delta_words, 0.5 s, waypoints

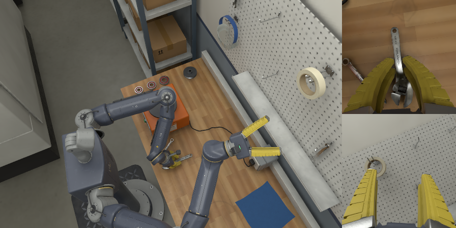R 303 964 426, 90 -41 13, 34 50 -80, 99. L -87 1726 601, 46 87 18, 36 0 -93, 19. Camera 1739, -6 88 48, 100 7 0

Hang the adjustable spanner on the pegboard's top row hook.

R right 0 close 1 L right 54 up 176 away 22 tipaway 3 tipright 6 close 18
